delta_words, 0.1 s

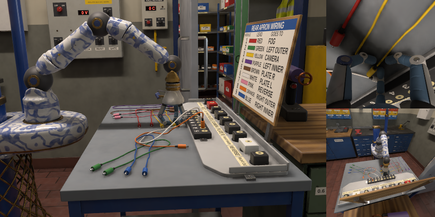R 34 354 1234, 0 100 0, 96 0 27, 23, tips 0 -19 132, 17 10 132, -17 10 132. Base. Camera 1203, -1 22 97, 100 3 0

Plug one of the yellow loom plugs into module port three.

R down 2 near 4 tipaway 0 open 1t500500501i500500500m500501501 B500500500
